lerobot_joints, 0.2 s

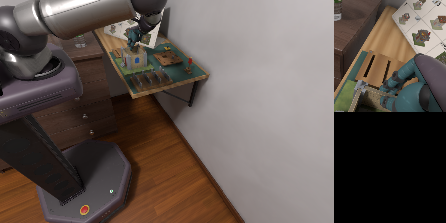R joints 36 71 66 95 -26 41 -46, 489 194 880, -28 13 -95, 28 96 5, 2, tips 15 37 125, 24 53 126, 7 55 126, -10 43 57, -22 41 52. Torso joints 681. Base. Camera 68 -573 1293, 48 49 -73, 77 -63 9
{"j1.pos": 36.2, "j2.pos": 71.0, "j3.pos": 66.4, "j4.pos": 95.4, "j5.pos": -26.2, "j6.pos": 41.3, "j7.pos": -45.6, "grip.pos": 2, "thumb_x.pos": 15.3, "thumb_y.pos": 36.9, "thumb_z.pos": 125.0, "index_x.pos": 24.4, "index_y.pos": 52.8, "index_z.pos": 126.5, "middle_x.pos": 6.5, "middle_y.pos": 54.6, "middle_z.pos": 126.3, "ring_x.pos": -9.7, "ring_y.pos": 42.5, "ring_z.pos": 57.0, "little_x.pos": -21.8, "little_y.pos": 40.9, "little_z.pos": 52.2, "t1.pos": 681.0, "forward.pos": 0.0, "left.pos": 0.0, "turn_left.pos": 0.0}

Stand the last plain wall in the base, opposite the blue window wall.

{"j1.pos": 36.3, "j2.pos": 70.9, "j3.pos": 66.5, "j4.pos": 95.5, "j5.pos": -26.2, "j6.pos": 41.4, "j7.pos": -45.6, "grip.pos": 1, "thumb_x.pos": 15.8, "thumb_y.pos": 38.9, "thumb_z.pos": 124.5, "index_x.pos": 23.9, "index_y.pos": 50.8, "index_z.pos": 126.0, "middle_x.pos": 6.5, "middle_y.pos": 52.6, "middle_z.pos": 125.9, "ring_x.pos": -9.8, "ring_y.pos": 41.8, "ring_z.pos": 57.5, "little_x.pos": -21.2, "little_y.pos": 40.2, "little_z.pos": 53.1, "t1.pos": 681.0, "forward.pos": -0.1, "left.pos": -0.1, "turn_left.pos": 0.0}
